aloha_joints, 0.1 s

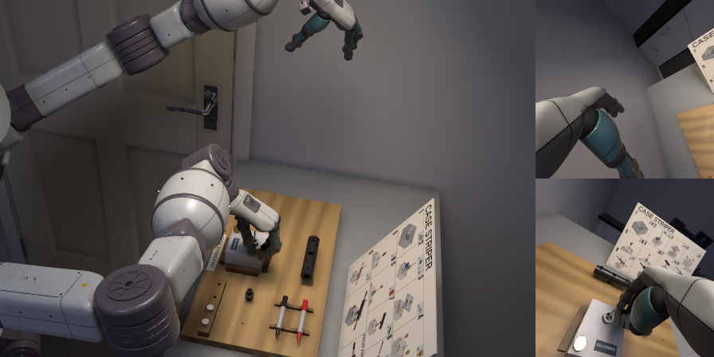R joints 142 32 -102 109 65 -93 107, 772 -56 95, 3 0 -100, 87 -49 3, 6, tips 17 45 153, 34 70 154, 9 72 155. L joints 150 12 -67 37 53 -105 9, 939 195 477, -16 34 -93, -99 -4 16, 119, tips 21 14 152, 30 -130 154, 6 -130 154. Torso joints 294. Base. Camera 548 -1090 1157, 17 76 -63, 98 -17 6
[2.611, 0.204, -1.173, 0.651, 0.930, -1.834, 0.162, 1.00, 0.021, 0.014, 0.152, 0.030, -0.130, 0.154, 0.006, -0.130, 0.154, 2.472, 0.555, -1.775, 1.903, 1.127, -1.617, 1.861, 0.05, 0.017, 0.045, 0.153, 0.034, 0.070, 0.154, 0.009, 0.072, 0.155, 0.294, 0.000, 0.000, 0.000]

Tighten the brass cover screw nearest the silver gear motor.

[2.611, 0.203, -1.173, 0.653, 0.930, -1.834, 0.163, 1.00, 0.021, 0.013, 0.152, 0.030, -0.130, 0.154, 0.006, -0.130, 0.154, 2.467, 0.468, -1.778, 1.818, 1.208, -1.795, 2.098, 0.00, 0.025, 0.055, 0.150, 0.033, 0.067, 0.153, 0.009, 0.065, 0.152, 0.294, 0.000, 0.000, 0.000]
